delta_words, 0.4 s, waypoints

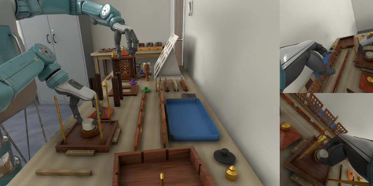R -179 267 514, -1 100 1, 100 1 -7, 31, tips 15 24 124, 24 70 126, 6 70 125. L -63 97 717, -1 93 -37, -69 26 67, 58, tips 14 -10 125, 24 -84 126, 6 -83 125. Base. Camera 1153, -2 34 94, 100 5 0

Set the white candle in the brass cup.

R left 1 down 4 away 1 tipaway 0 close 15t501509498i499495499m500495499 L open 1t500501500i500500500m500500500 B500500500
